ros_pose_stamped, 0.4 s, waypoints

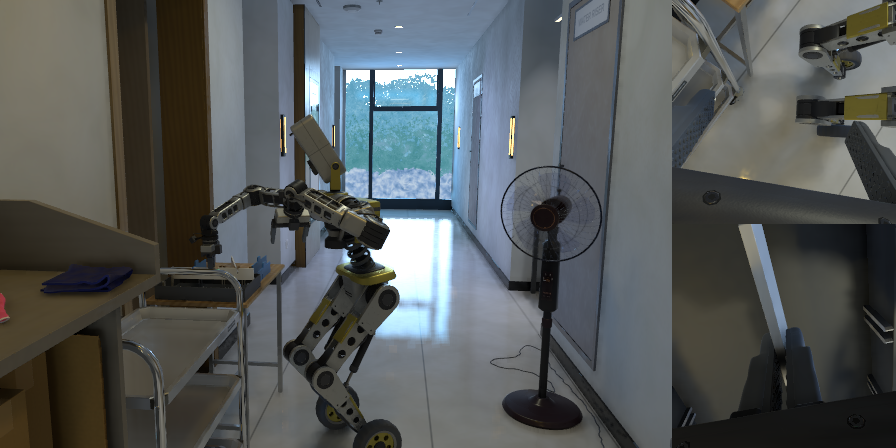R 461 -321 762, -2 0 -100, -54 -84 1, 6. L 309 190 974, -7 -54 -84, -99 14 -1, 99. Base. Camera 970 1934 1312, -43 -89 -15, -90 43 0
right_pose: {position: {x: 0.4613, y: -0.3211, z: 0.7623}, orientation: {x: 0.960, y: -0.279, z: -0.008, w: 0.001}}
right_gripper: {position: 0.0057}
left_pose: {position: {x: 0.3087, y: 0.1898, z: 0.9738}, orientation: {x: 0.628, y: -0.724, z: 0.189, w: 0.211}}
left_gripper: {position: 0.0990}
base: {forward: 0.0000, left: 0.0000, turn_left: 0.000}

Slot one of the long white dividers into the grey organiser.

right_pose: {position: {x: 0.4605, y: -0.3204, z: 0.7403}, orientation: {x: 0.960, y: -0.279, z: -0.003, w: 0.002}}
right_gripper: {position: 0.0000}
left_pose: {position: {x: 0.3088, y: 0.1898, z: 0.9738}, orientation: {x: 0.628, y: -0.724, z: 0.189, w: 0.211}}
